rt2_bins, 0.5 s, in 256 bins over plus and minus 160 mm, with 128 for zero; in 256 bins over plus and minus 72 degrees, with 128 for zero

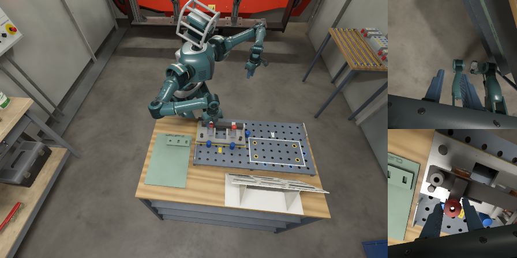R 403 -298 1001, 0 0 -100, 36 93 0, 36. L 349 214 1028, 0 0 -100, -14 -99 0, 30. Base. Camera 792 -849 1915, -40 41 -82, 74 67 -3

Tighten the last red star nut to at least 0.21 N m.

0 128 128 127 128 128 110 255 128 128 128 128 128 128 186 128 128 128
